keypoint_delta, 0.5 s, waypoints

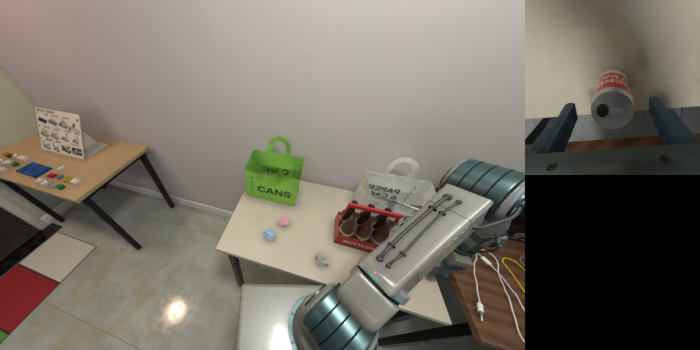R 670 722 267, -1 100 -1, 29 1 96, 79. Base. Head 1 44. Camera 1528, 0 69 72, 100 0 0

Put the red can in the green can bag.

R501529499511501539488500466
